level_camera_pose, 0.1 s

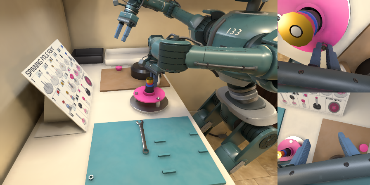R -94 204 879, -42 86 -28, -56 -1 83, 66. L 76 403 751, -1 100 0, -49 0 87, 13. Base. Camera 477, 0 52 86, 100 0 0
R476551470458586472444499583066 L519601438499600500451500587013 B500500500

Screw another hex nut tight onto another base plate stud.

L519601438499600500495500600000
